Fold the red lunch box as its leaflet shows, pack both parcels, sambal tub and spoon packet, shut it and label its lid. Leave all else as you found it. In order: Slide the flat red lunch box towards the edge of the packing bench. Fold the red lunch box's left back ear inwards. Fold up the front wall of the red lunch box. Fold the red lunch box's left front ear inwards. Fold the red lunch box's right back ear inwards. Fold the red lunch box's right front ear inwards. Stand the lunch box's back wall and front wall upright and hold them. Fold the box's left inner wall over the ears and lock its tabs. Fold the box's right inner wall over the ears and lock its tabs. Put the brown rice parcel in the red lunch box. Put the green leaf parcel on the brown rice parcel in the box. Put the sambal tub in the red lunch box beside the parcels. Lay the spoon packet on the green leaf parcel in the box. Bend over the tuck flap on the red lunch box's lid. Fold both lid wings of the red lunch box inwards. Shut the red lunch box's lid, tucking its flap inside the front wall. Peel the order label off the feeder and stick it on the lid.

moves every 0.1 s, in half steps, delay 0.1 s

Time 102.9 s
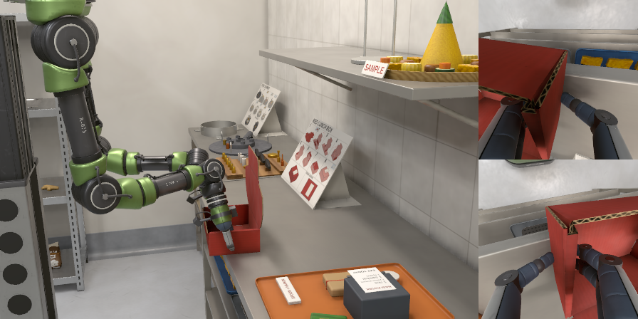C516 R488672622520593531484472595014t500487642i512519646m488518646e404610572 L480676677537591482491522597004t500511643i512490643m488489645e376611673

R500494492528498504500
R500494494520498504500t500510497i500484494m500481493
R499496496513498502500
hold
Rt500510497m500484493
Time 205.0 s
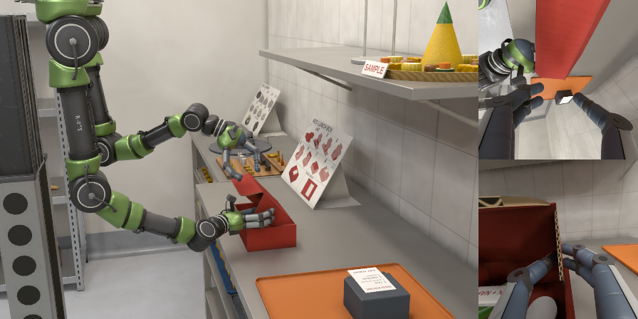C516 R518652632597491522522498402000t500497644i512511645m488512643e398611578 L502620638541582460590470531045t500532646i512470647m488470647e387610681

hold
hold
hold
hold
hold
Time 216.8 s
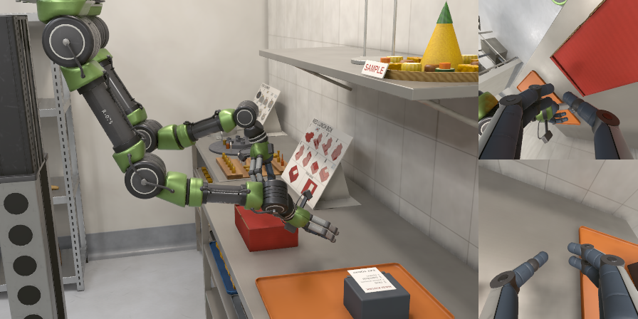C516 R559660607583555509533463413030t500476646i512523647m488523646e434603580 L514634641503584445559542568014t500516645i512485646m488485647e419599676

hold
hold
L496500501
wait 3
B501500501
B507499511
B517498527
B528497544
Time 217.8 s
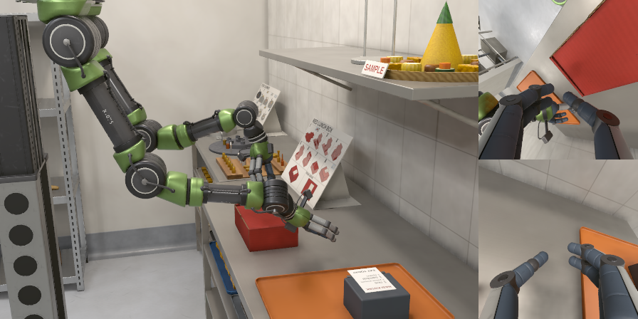C516 R560660609583555510534463414030t500476646i512523647m488523646e436603581 L515634643504584445559542569014t500516645i512485646m488485647e419599677

B535497555
B537496559
B534497554
B526497541
B514499523
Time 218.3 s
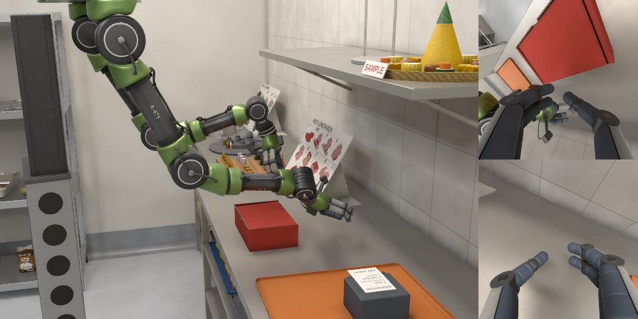C516 R579661650579556525551463422030t500476646i512523647m488523646e461603598 L528635674514584447544543579014t500516645i512485646m488485647e427599689

L485490495
hold
hold
hold
hold
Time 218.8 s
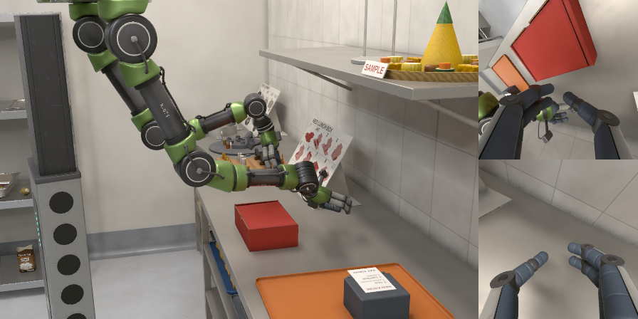C516 R578659658579555528553463424030t500476646i512523647m488523646e464603602 L526633680517584448542542581014t500516645i512485646m488485647e426600692

hold
hold
hold
hold
hold
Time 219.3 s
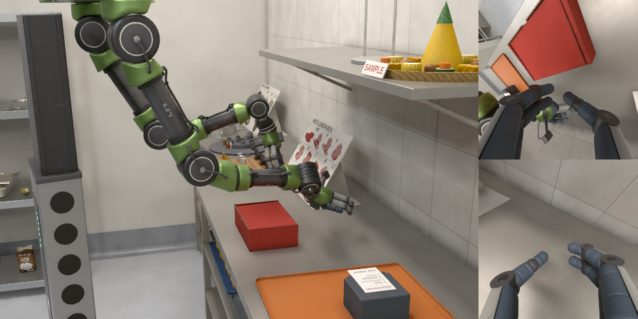C516 R580660659578555528554463424030t500476646i512523647m488523646e465603602 L528634681516584448541543581014t500516645i512485646m488485647e427599692

hold
hold
R499500487496504501500
R497500467489512502500
R495498436479522506500
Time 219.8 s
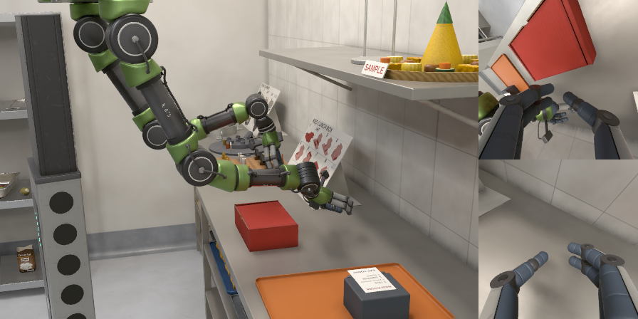C516 R580660658578556528553463424030t500476646i512523647m488523646e465603602 L528634681516584448541542581014t500516645i512485646m488485647e427599692

R497496408471534507500
R499492384466544507500
R499492373463550507500
R502492367462552506500
R504496366460554507500
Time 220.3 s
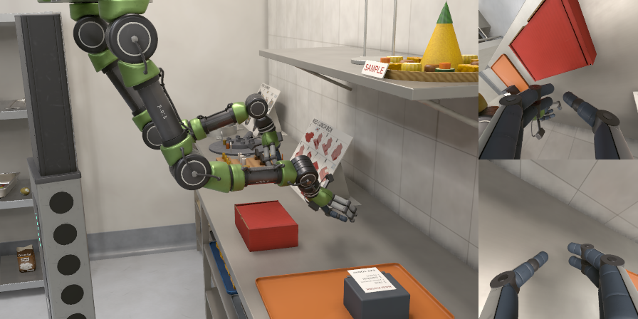C516 R580660639579562498537450422030t500476646i512523647m488523646e461605600 L528634681516584448541542581014t500516645i512485646m488485647e427599692

R502502367454552510500
R499504370451550512500
R489502374447548516500
R482498375445546521500
R474492377445546521500
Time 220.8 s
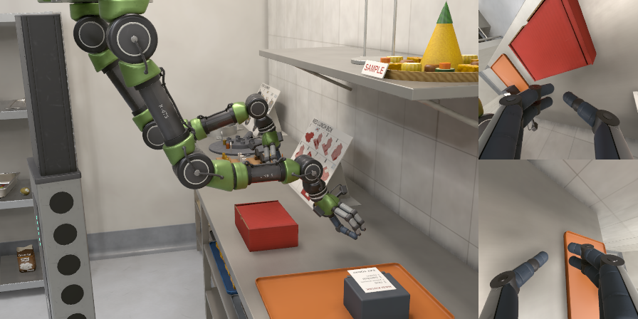C516 R580661611565559453515429432030t500476646i512523647m488523646e464604600 L528634681516584448541542581014t500516645i512485646m488485647e427599692

R469488376446548518500
R468490374446548515500
R468494371447548511500
R471500371449544506500
R472506379453538505500
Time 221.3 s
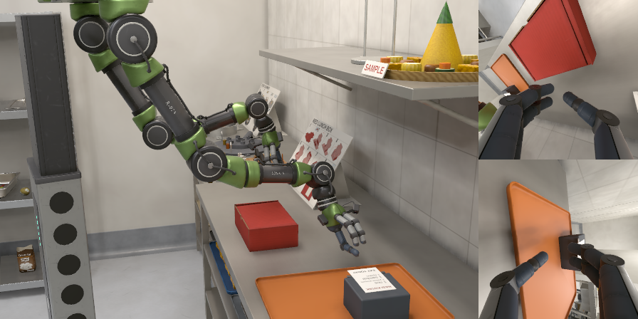C516 R574659584537540416507409459030t500476646i512523647m488523646e473599602 L528634681516584448541542581014t500516645i512485646m488485647e427599692

R477508401463528504500
R480506428473518503500
R486502458
hold
hold
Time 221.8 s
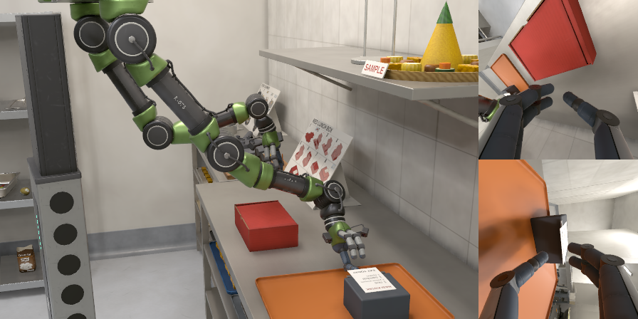C516 R570661564519518403503402482030t500476646i512523647m488523646e484593600 L528634681516584448541542581014t500516645i512485646m488485647e427599692

R496496501500502500500
hold
hold
hold
R498496491
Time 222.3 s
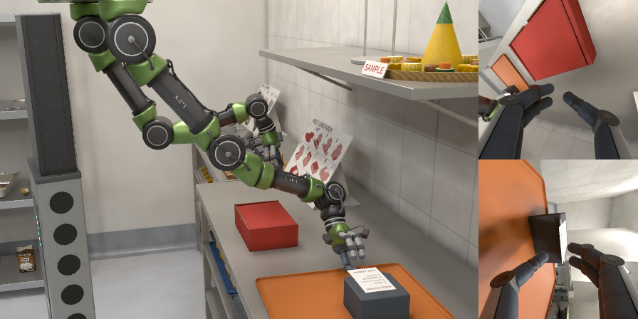C516 R569661564517517403503402483030t500476646i512523647m488523646e485592600 L528634681516584448541542581014t500516645i512485646m488485647e427599692

R498496483
R500496470
R501496463
R503496459
R503496462
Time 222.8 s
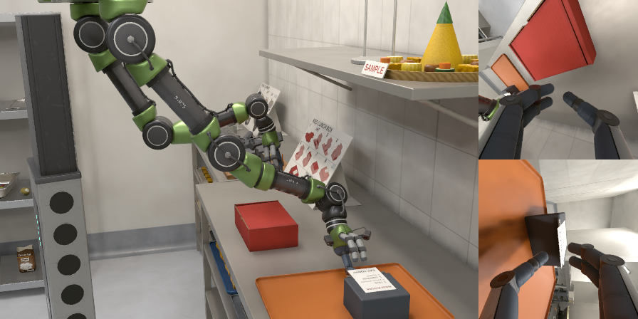C516 R570660560517517403503402483030t500476646i512523647m488523646e485592599 L528634681516584448541542581014t500516645i512485646m488485647e427599692

R503496470
R501496480
hold
hold
hold
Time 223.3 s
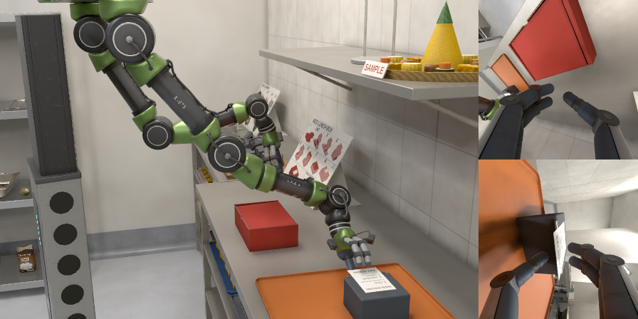C516 R571660554517517403503402483030t500476646i512523647m488523646e486592596 L528634681516584448541542581014t500516645i512485646m488485647e427599692

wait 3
R496496501
hold
hold
R496496501
hold
hold
Rt500505500i500496500m500497500
Ri500495500m500496500
Rt500505500
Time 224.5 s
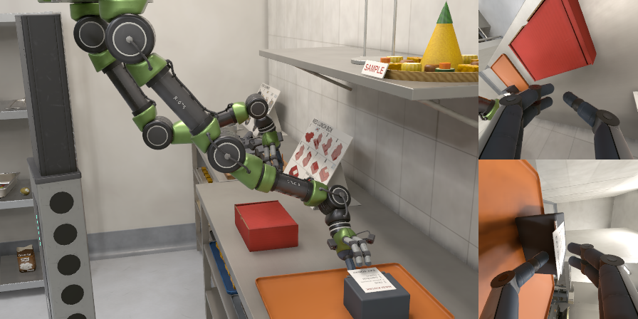C516 R571660554517517403503402483026t500478646i512521647m488522646e486592596 L528634681516584448541542581014t500516645i512485646m488485647e427599692

Rt500506500i500495500m500496500
Rt500505500i500495500m500496500
Rt500505500i500495500m500496500
Rt500506500i500495500m500496500
Rt500505500i500495500m500496500
